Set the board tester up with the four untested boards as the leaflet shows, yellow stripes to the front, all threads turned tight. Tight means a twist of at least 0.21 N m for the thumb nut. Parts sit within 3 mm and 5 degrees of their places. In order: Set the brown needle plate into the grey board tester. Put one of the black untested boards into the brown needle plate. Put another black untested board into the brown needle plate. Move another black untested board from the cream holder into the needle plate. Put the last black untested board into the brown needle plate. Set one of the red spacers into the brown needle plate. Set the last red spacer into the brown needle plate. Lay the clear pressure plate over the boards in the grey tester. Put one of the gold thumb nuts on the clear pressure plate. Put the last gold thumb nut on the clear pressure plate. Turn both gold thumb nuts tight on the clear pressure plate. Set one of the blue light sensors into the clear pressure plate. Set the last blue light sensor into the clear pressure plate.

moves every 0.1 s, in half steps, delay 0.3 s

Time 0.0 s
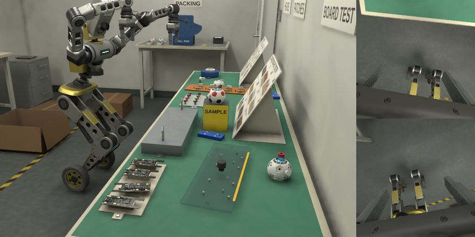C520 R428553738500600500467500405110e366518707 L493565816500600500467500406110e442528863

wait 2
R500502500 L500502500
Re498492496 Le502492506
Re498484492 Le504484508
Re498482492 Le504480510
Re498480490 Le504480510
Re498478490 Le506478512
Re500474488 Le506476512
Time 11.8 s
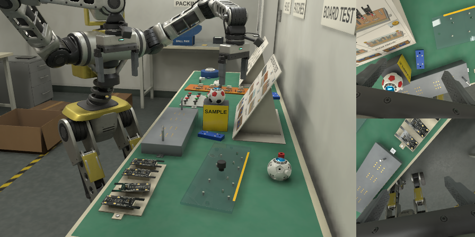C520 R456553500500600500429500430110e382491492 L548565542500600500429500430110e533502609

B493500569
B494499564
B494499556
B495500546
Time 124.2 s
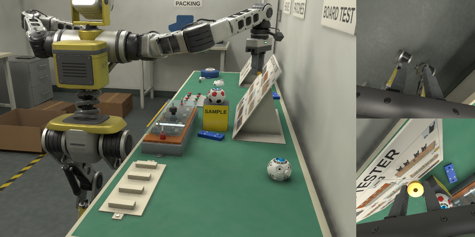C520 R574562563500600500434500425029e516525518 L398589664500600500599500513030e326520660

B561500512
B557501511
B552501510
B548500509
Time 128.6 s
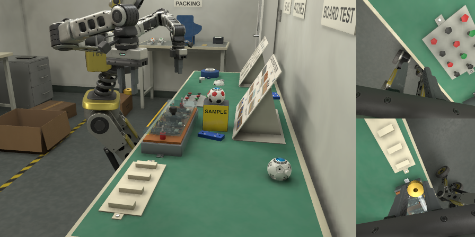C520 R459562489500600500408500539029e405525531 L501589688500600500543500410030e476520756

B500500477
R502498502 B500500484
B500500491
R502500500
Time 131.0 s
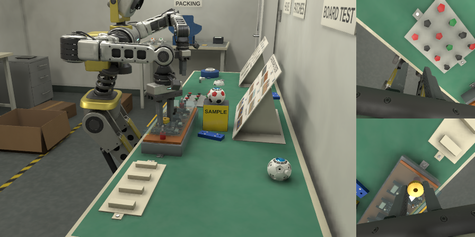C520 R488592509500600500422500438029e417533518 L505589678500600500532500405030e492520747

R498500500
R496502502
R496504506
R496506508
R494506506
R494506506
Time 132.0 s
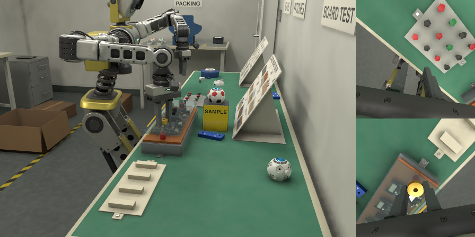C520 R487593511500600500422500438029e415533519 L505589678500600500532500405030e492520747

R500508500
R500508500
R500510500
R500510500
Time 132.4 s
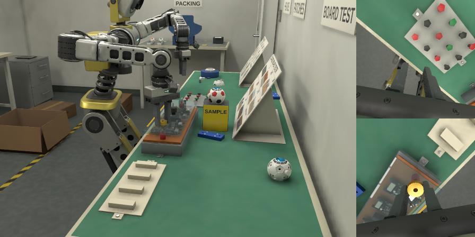C520 R486595512500600500422500438029e415533519 L505589678500600500532500405030e492520747

R500510500
R500510500
R500508500
R500506500
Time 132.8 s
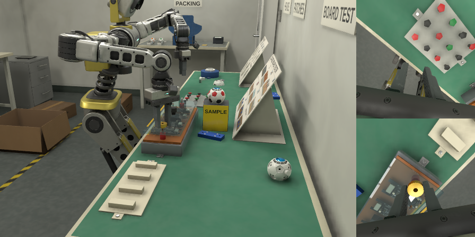C520 R486597512500600500422500438029e415533519 L505589678500600500532500405030e492520747

hold
hold
R500500500
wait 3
R500500500500500500511
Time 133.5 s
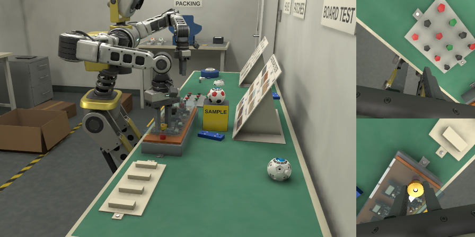C520 R486598512500600500422500438029e415533519 L505589678500600500532500405030e492520747

hold
hold
hold
hold
hold
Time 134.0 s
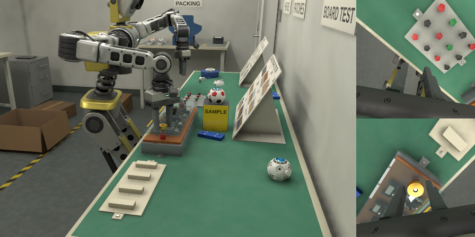C520 R486598512500600500422500438040e415533519 L505589678500600500532500405030e492520747

R500476498
R500450498
R498444500
R498452500
R500472500
hold
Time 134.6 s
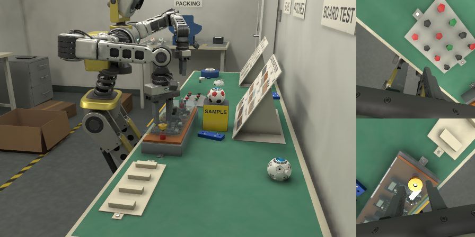C520 R486591511500600500422500438040e415532519 L505589678500600500532500405030e492520747

hold
hold
B504500495
B517500482
B532499466
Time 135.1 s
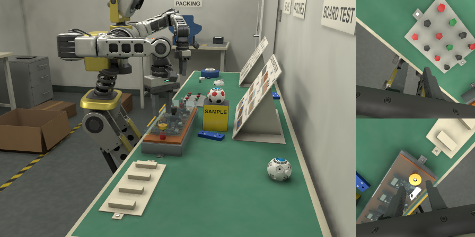C520 R486586512500600500422500438040e414532519 L505589678500600500532500405030e492520747

R504502498 L506502498 B540498457
B539499459
B528499471
R498498502 B511500486
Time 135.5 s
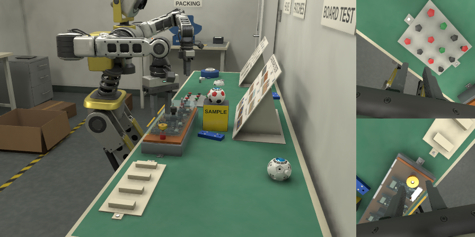C520 R485586508500600500419500442040e414532520 L514588673500600500526500404030e504520743

R498498502 L496498502 B500500489
B497500478
L500500500 B499500462
R500502498 B500500449
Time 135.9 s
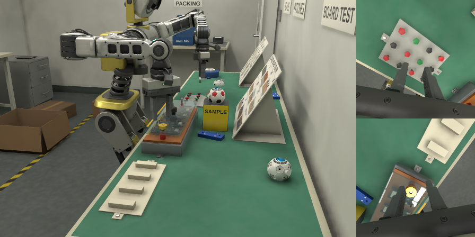C520 R486587502500600500414500450040e415532520 L529589664500600500517500402030e525520735

L500500498 B500500439
R496500500 B500500433
B500500431
B501500432
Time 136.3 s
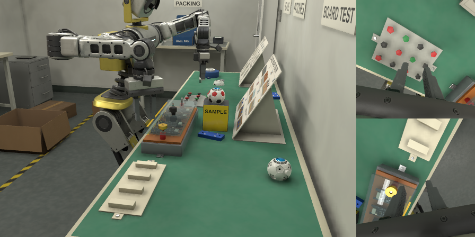C520 R469586499500600500409500459040e402532524 L530589655500600500507500400030e534520726

B501500438
B500500447
B500500459
R502500500 B500500473
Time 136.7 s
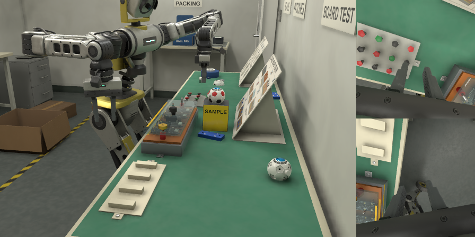C520 R438586497500600500402500479040e377532536 L530588636500600500486500401030e549520705

B500500489
R504500500 L500500502
R502500500 L500500502
hold
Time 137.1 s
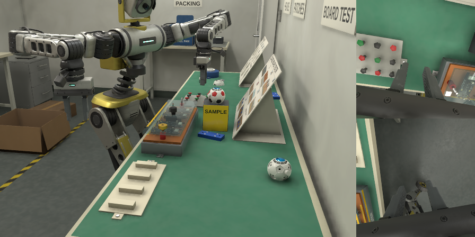C520 R419586499500600500400500492040e364532545 L528588625500600500473500404030e556520690

hold
hold
L526506517500498500500
L553512533500496500505
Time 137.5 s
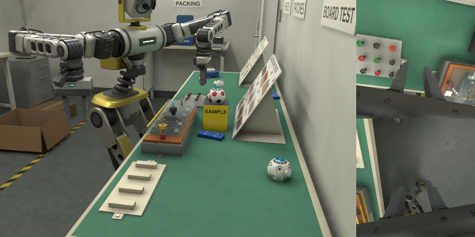C520 R419587499500600500400500492040e364532545 L528588625500600500473500404030e556520690

L579516546500494500500
L595518556500492500506
L602522563500492500500
L604522563500492500505e478520565
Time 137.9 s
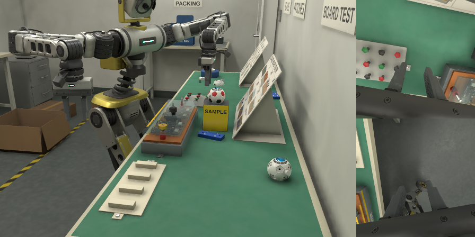C520 R419587499500600500400500492040e364532545 L536590630500600500475500403035e556522696

L606522563502492498500
L604520563502492498500
L596520560500492500500
L591518554500492498500
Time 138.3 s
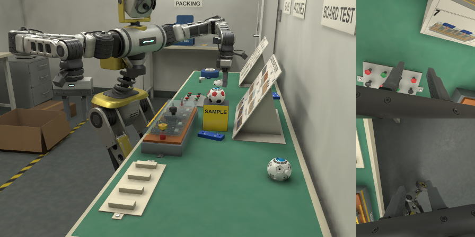C520 R419587499500600500400500492040e364532545 L562595645500600500482500402046e550530716

L593520554500492498500
L597522556500492498500e502504498
L587528552500492500500
L567532538500494498500
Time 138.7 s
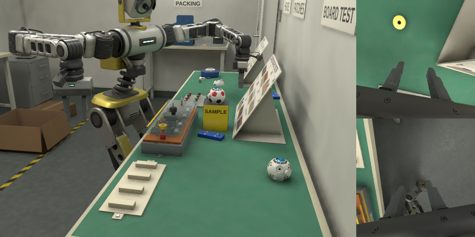C520 R419587499500600500400500492040e364532545 L583600658500600500488499401046e548533721

L539534523
L520530511
L508518502
hold
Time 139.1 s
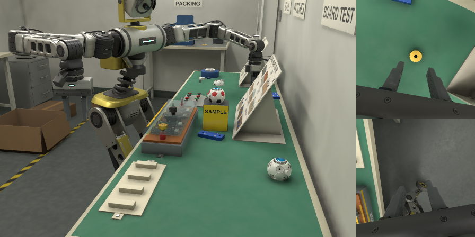C520 R419587499500600500400500492040e364532545 L597606667500600500492500400046e549534720

hold
hold
L498528494
L496554490
L496552492
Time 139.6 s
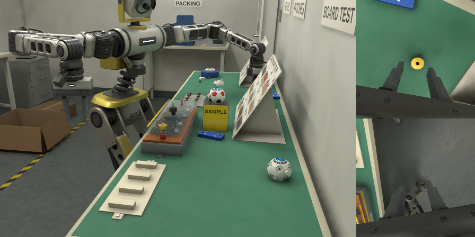C520 R419587499500600500400500492040e364532545 L598609668500600500492500400046e550536718

L498532496
L500516500
hold
hold
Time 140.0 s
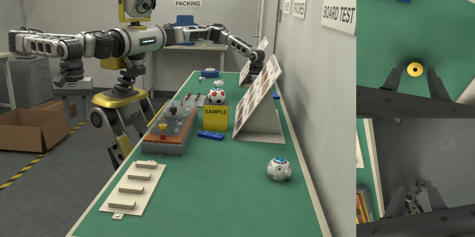C520 R419587499500600500400500492040e364532545 L598618667500600500492500400046e551538716

L500498500500500500475
hold
hold
hold
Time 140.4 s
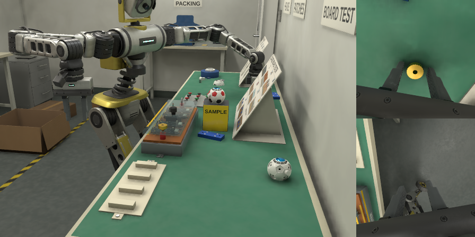C520 R419587499500600500400500492040e364532545 L598620667500600500492500400044e551539716

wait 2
L492478496500494500500
L484456490500486500500
L474444481500478500500
L463440473500468502500
L443430463500452502500e494474508
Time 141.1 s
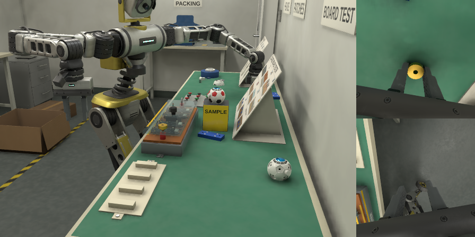C520 R419587499500600500400500492040e364532545 L597618666500600500494500400029e551538716

L427422452500440500500e496470502
L421422446500434500500e498470496
L419426444500432502500
L421440448500438502500
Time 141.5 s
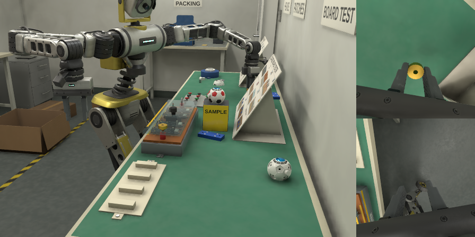C520 R419587499500600500400500492040e364532545 L589604660500600500519500402029e549534719

L423456448500442502500
L415472442500438502500
L406484434500434500500e515468448
L400492429500432500500e516462434
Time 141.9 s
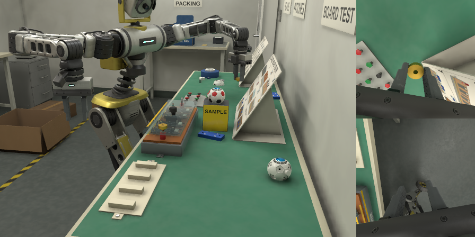C520 R419587499500600500400500492040e364532545 L571588648500600500563500423029e550528717

L398498431500432502500
L404502436498436502500
L412502440498440500500
L408506436500438500500e500468404
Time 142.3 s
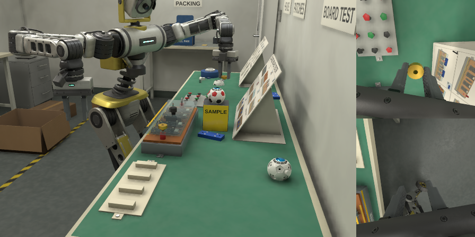C520 R419586499500600500400500492040e364532545 L551584634501600500592500461029e553521706

L400510431500434502500e489464388
L398512429498430500500e479472381
L400514431498432500500e471480383
L413518442498442502500e467486399
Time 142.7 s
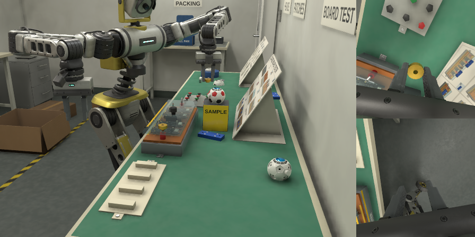C520 R419586499500600500400500492040e364532545 L530585620500600501600500508029e554514686

L433520452498454502500
L453520465500466500500
L467520475500476500500
L482512488
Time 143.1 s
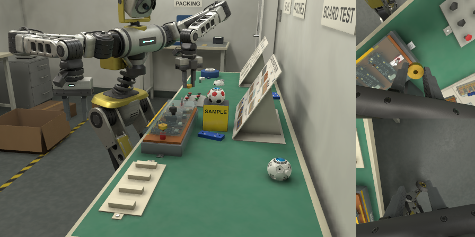C520 R419587498500600500400500492040e364532545 L509588605500600500585500553029e549509661

L496504496498496500500
hold
hold
hold
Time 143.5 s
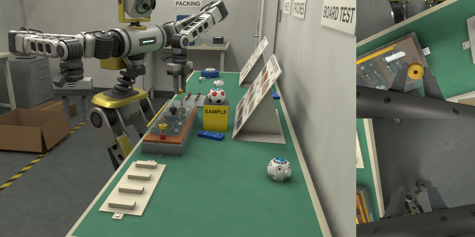C520 R419587498500600500400500492040e364532545 L501592600500600500573500568029e544509650

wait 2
L502502498
L506506496
L506506494
L506506494
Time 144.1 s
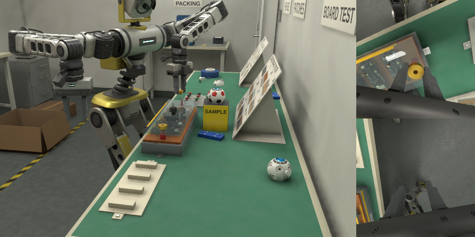C520 R419587499500600500400500492040e364532545 L501592600500600500573500568029e544509650

L506506494
L504506494
L504506496
L504508496
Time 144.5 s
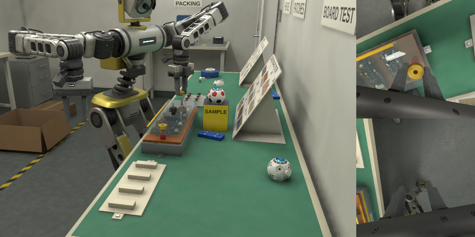C520 R419587499500600500400500492040e364532545 L503594598500600500573500568029e545510650

L502508498
L500508500
L500510500
L500510500
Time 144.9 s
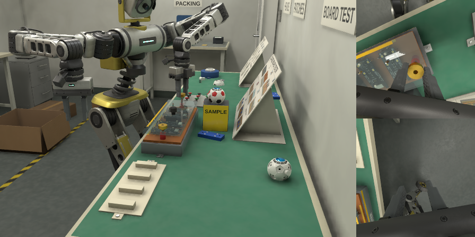C520 R419587499500600500400500492040e364532545 L504595597500600500573500568029e545512649

L500510500
L500510500
L500508500
L500506500
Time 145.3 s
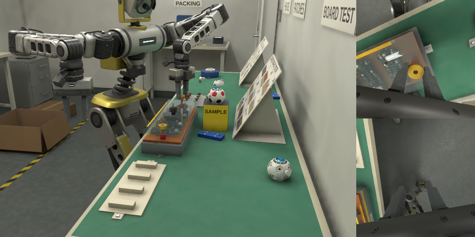C520 R419587499500600500400500492040e364532545 L503597597500600500573500568029e545513649

hold
hold
R530502505500488500500
R564502512500476500500
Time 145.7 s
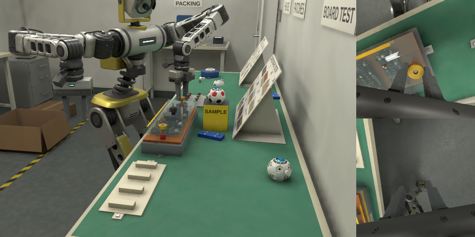C520 R419586499500600500400500492040e364532545 L503599598500600500573500568029e545514648

R592504516500466500500
R610504519500458500503
R619504521500454500500
R623504523500452500500
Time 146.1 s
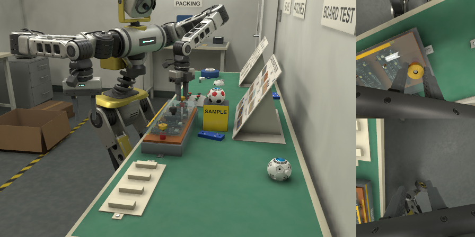C520 R428587500500600500402500480040e367533541 L503599598500600500573500568029e545514648

R623504523500452500500
R621504523500454500500
R617504521500456498500
R612504521500458498500e603518471
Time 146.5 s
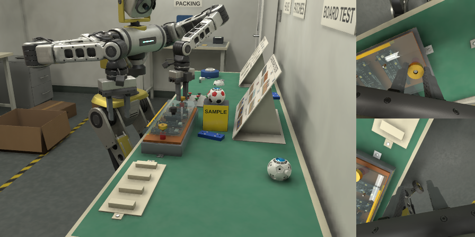C520 R455588505499600500415499447043e383539527 L503599598500600500573500568029e545514648

R592504516500464500500
R566502512500474500500
R534502507500488498500
hold
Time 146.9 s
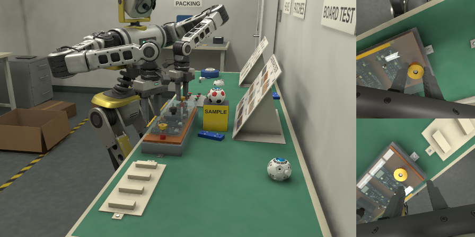C520 R482589511499600500439500420043e411546517 L503599598500600500573500568029e545514648

R500500500500500500500
hold
hold
R500514498
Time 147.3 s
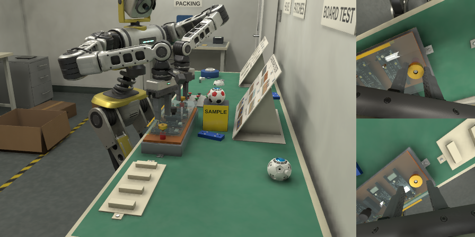C520 R486589512500600500444500417043e416547517 L503599598500600500573500568029e545514648

R500530498
R500536500
R500536500
R500530500
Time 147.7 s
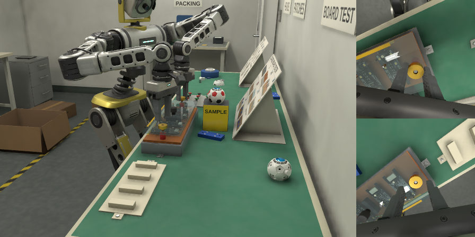C520 R486591511500600500444500417043e416547517 L503599598500600500573500568029e545514648

R500522500
R500510500
hold
hold
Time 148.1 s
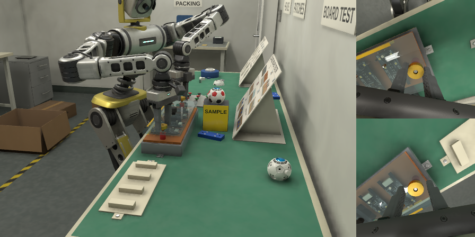C520 R486598511500600500444500417043e415549517 L503599598500600500573500568029e545514648

R500500500500500500478
hold
hold
hold
hold
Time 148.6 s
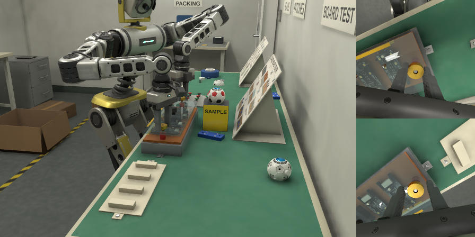C520 R486599511500600500444500417034e415550517 L503599598500600500573500568029e545514648

R500500500500500500492
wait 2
R500500500500548500500 L500502500500538500500
R500500500500594500500 L500502500500578500500
R500500500500610500500 L500502500500590500500
R500500500500612500500 L500502500500590500500
R500500500500612500500 L500502500500592500500e504512500
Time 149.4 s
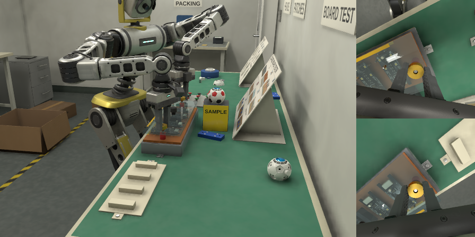C520 R486599511500600500425500434028e415550517 L503599598500600500585500553029e546515649

R500500500500612500500 L500502500500592500500
R500500500500612500500 L500502500500592500500
R502500500500612500500e500498500 L500502500500592500500
R502500500500614502500 L500502500500592500500
